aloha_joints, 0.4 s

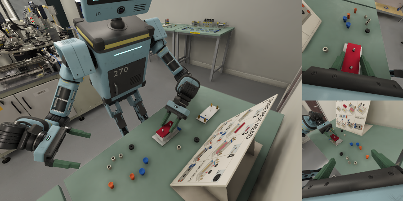R joints 21 35 38 114 -87 96 -46, 410 -406 1011, 52 70 -49, 80 -60 0, 110. L joints 59 15 -45 96 -111 72 -38, 476 -52 902, 2 -76 -65, -100 -3 -1, 46. Torso joints 454. Base. Camera 815 -382 1424, -64 48 -60, 64 76 -9
[1.028, 0.263, -0.791, 1.673, -1.944, 1.249, -0.668, 0.42, 0.358, 0.615, 0.667, 1.989, -1.523, 1.673, -0.798, 1.00, 0.454, 0.000, 0.000, 0.000]

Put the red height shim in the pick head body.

[1.021, 0.263, -0.794, 1.664, -1.945, 1.238, -0.680, 0.33, 0.358, 0.615, 0.667, 1.989, -1.523, 1.672, -0.798, 1.00, 0.454, 0.000, 0.000, 0.000]
